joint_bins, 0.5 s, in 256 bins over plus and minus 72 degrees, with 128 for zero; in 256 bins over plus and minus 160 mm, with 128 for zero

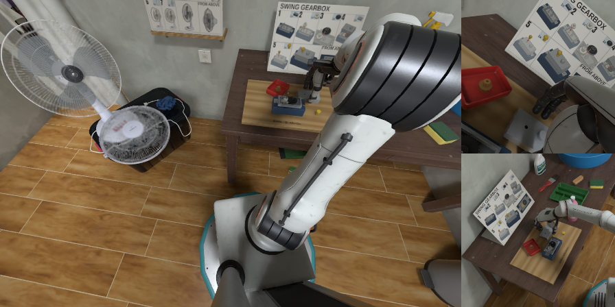R joints 38 12 104 14 36 -47, 589 -324 778, 0 0 -100, 96 -29 0, 75, tips 22 18 177, 34 114 178, 8 116 178, -14 58 93, -30 56 85. Torso joints 257. Camera 7 145 1307, 50 -8 -86, -15 -99 0

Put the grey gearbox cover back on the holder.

128 129 129 130 126 127 135 127 128 128 128 128 127 128 129 128 128 127 128 128 128 129 128
